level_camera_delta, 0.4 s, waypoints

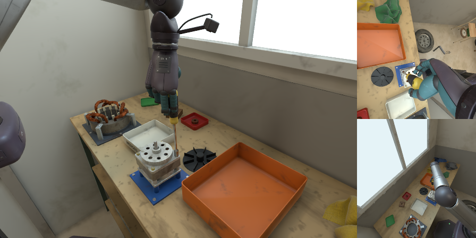R -28 237 491, 1 88 48, -15 47 -87, 44, tips 15 17 124, 24 76 126, 6 76 125, -10 41 66, -22 39 59. Base. Camera 1360, -3 51 86, 100 5 0

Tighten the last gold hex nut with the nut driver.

R502499501500370499501t500500500i500500500m500500500r500500499l500500499 B500499500
